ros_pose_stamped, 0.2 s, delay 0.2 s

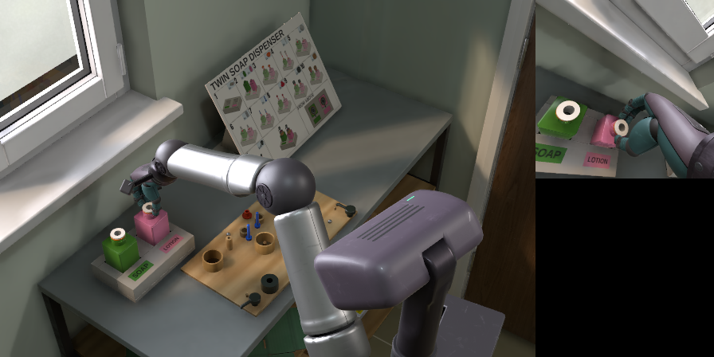R 662 -288 137, 0 -1 -100, 92 -40 0, 28, tips 14 24 124, 24 67 125, 6 66 125, -10 43 56, -22 42 51. Base. Camera -155 716 1354, 34 -66 -67, -89 -45 -1
pose: {position: {x: 0.6619, y: -0.2883, z: 0.1370}, orientation: {x: 0.836, y: 0.549, z: -0.004, w: 0.003}}
gripper: {position: 0.0283}
thumb: {thumb_x: 0.0141, thumb_y: 0.0236, thumb_z: 0.1241}
index: {index_x: 0.0238, index_y: 0.0673, index_z: 0.1254}
middle: {middle_x: 0.0060, middle_y: 0.0664, middle_z: 0.1255}
ring: {ring_x: -0.0100, ring_y: 0.0432, ring_z: 0.0555}
little: {little_x: -0.0218, little_y: 0.0417, little_z: 0.0508}
base: {forward: 0.0000, left: 0.0000, turn_left: 0.000}

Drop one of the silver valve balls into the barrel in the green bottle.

pose: {position: {x: 0.6619, y: -0.2883, z: 0.1371}, orientation: {x: 0.836, y: 0.549, z: -0.004, w: 0.003}}
gripper: {position: 0.0413}
thumb: {thumb_x: 0.0152, thumb_y: 0.0188, thumb_z: 0.1242}
index: {index_x: 0.0238, index_y: 0.0754, index_z: 0.1248}
middle: {middle_x: 0.0060, middle_y: 0.0754, middle_z: 0.1249}
ring: {ring_x: -0.0098, ring_y: 0.0406, ring_z: 0.0612}
little: {little_x: -0.0209, little_y: 0.0395, little_z: 0.0560}
